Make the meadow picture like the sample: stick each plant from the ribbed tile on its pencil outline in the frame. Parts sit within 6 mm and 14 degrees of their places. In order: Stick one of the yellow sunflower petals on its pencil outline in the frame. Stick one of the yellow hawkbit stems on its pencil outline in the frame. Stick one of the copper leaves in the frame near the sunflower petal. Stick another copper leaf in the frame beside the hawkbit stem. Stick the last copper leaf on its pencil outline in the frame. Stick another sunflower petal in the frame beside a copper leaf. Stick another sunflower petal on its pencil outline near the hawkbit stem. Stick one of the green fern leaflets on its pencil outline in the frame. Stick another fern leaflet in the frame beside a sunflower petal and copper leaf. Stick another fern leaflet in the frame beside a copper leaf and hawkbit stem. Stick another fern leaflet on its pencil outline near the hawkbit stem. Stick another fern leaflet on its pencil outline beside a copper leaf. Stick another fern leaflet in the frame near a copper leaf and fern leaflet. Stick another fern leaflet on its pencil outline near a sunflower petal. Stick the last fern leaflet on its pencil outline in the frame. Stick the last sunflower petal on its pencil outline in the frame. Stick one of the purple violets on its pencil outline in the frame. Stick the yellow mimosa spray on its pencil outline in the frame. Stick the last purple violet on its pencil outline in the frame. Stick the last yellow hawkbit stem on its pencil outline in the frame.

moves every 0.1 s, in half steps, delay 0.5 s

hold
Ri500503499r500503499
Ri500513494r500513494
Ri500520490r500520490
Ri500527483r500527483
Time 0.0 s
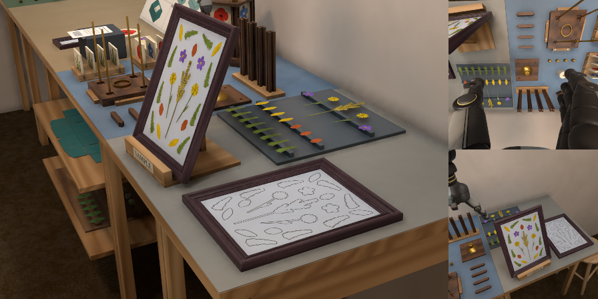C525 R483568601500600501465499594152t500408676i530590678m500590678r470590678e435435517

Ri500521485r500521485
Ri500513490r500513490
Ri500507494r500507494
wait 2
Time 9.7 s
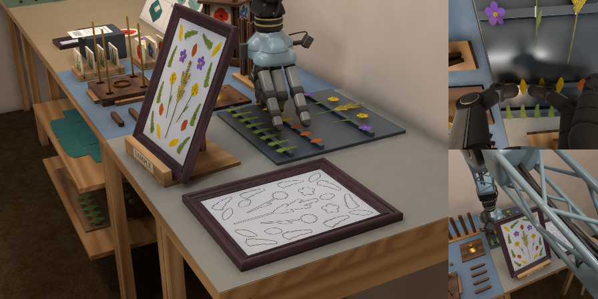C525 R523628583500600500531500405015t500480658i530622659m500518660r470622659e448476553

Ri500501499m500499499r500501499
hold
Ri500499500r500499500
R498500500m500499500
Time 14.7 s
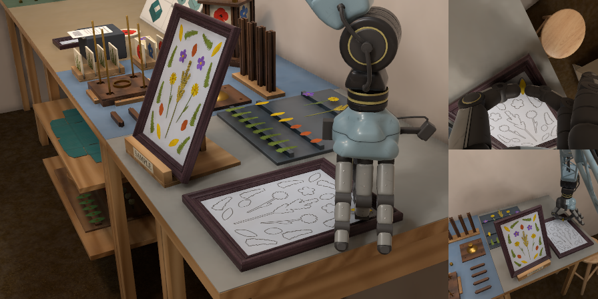C525 R552630476500600496482496402006t500483658i530616664m500512660r470616665e477477503

R501502514508500499500i500505496r500503498
R501506504i500505496
R500506500i500505496r500502498
hold
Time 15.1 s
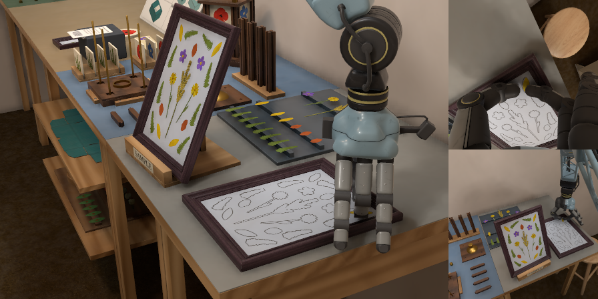C525 R553630479500600501482501402012t500481658i530617664m500516660r470620661e477476500

Ri500502498
hold
hold
R500502498
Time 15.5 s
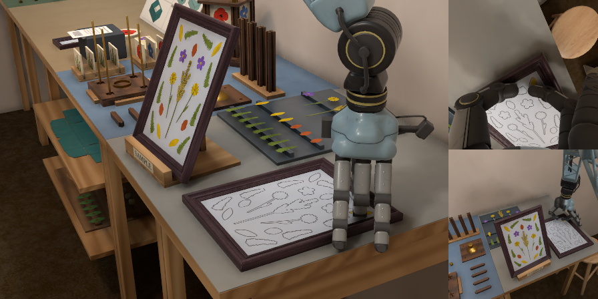C525 R553631481500600505482505402016t500479658i530622659m500518660r470623658e477476498

hold
R500502500
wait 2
R500504500m500501501
R500506500t500500501
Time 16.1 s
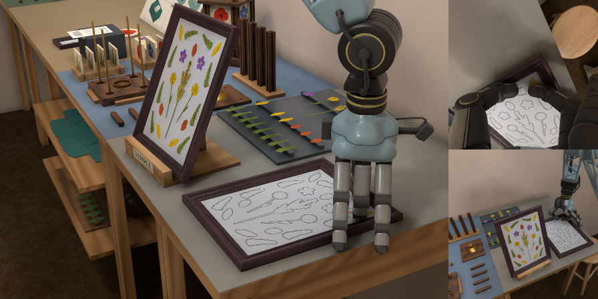C525 R553631481501600505482505402015t500479657i530625657m500518659r470624657e477476498

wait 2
R501496504m500501502
R500486510
R499476531500496500500
R500468553500494498500m500499499
R500468579498490498500
R502470599498486498500
R501478608498484498500
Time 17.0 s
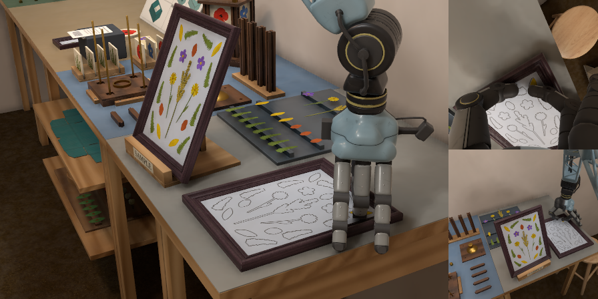C525 R553630482501600505482505402016t500479658i530625657m500519661r470624657e477475498

R501482608498484498500
R501486608498482498500
R501488608500480498500
R501490608500480498500
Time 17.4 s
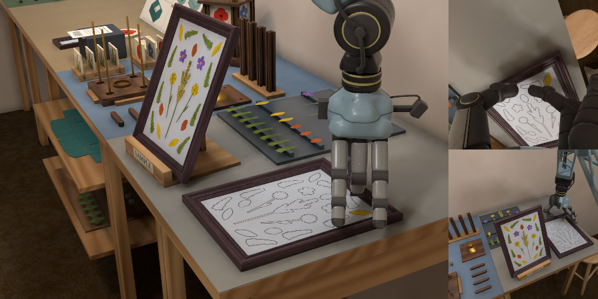C525 R553624495501600504488505401016t500479658i530625657m500519660r470625657e472471508

R501492608498480498500
R500492610497480496500
R500494610499480496500
R501496608500480498500
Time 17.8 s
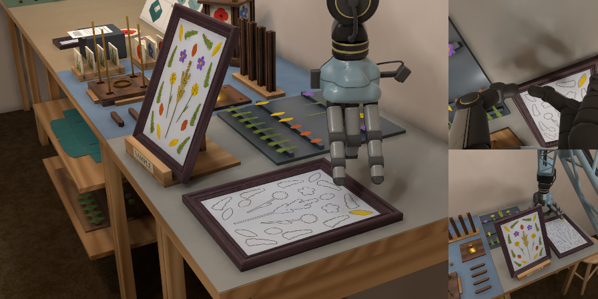C525 R553620519502600503501503400016t500479658i530625657m500518660r470624657e467471520

R501498608500480498500
R501502608499482496500
R501502608499484496500
R501506604500486498500
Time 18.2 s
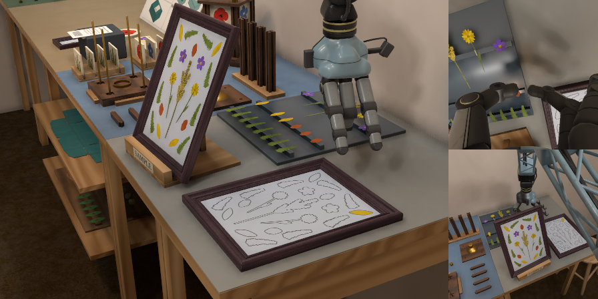C525 R553618543504600502516501401016t500479658i530625657m500518660r470624657e463474532

R502512597502488498500
R500520579502490498500
R500522557
R501520530
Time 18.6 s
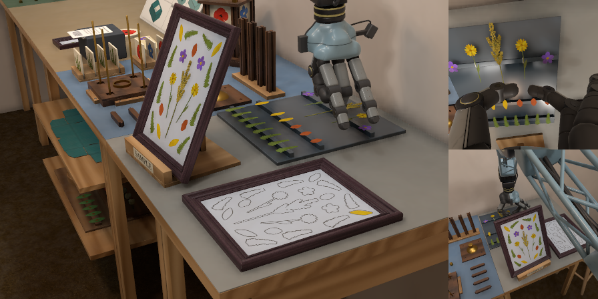C525 R553618566506600501530500405016t500479658i530625657m500518660r470625657e459481542

R502514510
hold
R500502498500498500500
hold
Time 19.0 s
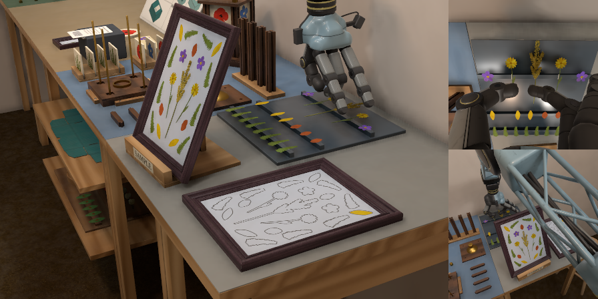C525 R553621586506600502538499408016t500479658i530625657m500518660r470624657e458490550

hold
R500510500
R498520500
R498522500502498498500
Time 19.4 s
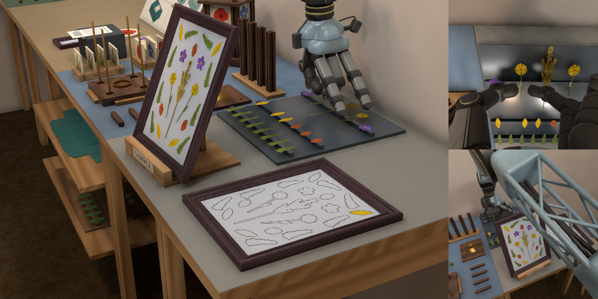C525 R553624588506600502538499408016t500479658i530625657m500518660r470624657e459492550

R500514500
R500506498500500500500
hold
Rt500500499
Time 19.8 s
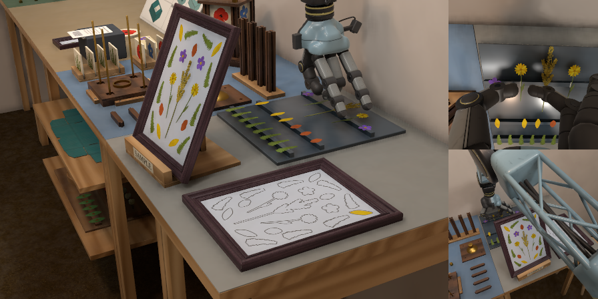C525 R553626588506600502539499408016t500479658i530625657m500518660r470624657e459493550

hold
hold
hold
R500504500t500500501
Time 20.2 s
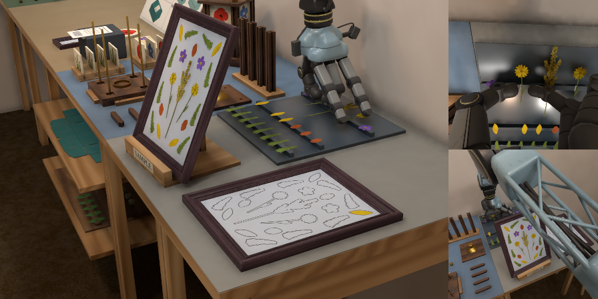C525 R553628588507600502540499408016t500479658i530625657m500518660r470624657e459494550

R500504500502500500500
Rm500501501
Rt500499501
hold
Rt500501501m500499501
Rt500504501m500496501
hold
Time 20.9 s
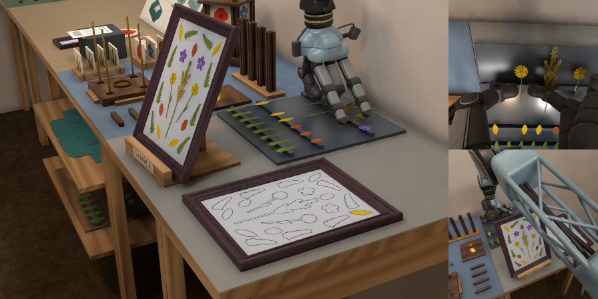C525 R553628588507600503539500408015t500480657i530625657m500518660r470624657e460493550

Rt500504500m500495500
Rt500504500m500495500
Rm500495500
Rt500503500m500495500
Rt500503500m500501500
